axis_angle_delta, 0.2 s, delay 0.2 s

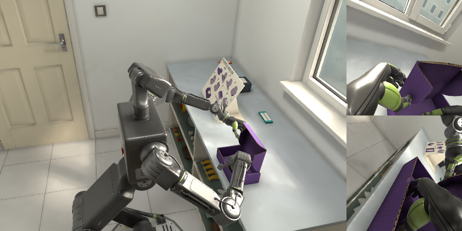R 484 -22 778, 24 1 -97, 4 100 2, 73, tips 13 3 124, 20 91 126, 4 91 125, -13 92 121, -27 94 108. L 580 105 885, -4 -87 -50, -100 4 1, 28, tips 13 -27 124, 21 -69 125, 4 -69 125, -12 -69 121, -27 -71 109. Base. Camera -124 -1035 1905, 22 80 -56, 97 -26 1

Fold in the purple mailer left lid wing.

right position: -0.1 -0.2 -1.0; rotation: -0.94 0.31 -0.14 1.5; gripper: 7.3; thumb: 0.1 0.0 0.0; index: 0.1 0.1 0.0; middle: 0.0 0.0 0.0; ring: 0.0 0.0 0.0; little: 0.0 0.0 0.0
left position: 0.7 -1.5 0.7; rotation: -0.71 0.61 0.36 0.1; gripper: 0.0; thumb: 0.3 -2.0 -0.5; index: 0.0 1.0 -0.3; middle: 0.0 0.6 -0.2; ring: 0.0 0.6 0.0; little: 0.0 0.5 0.0
base: 0.0 0.0 0.0
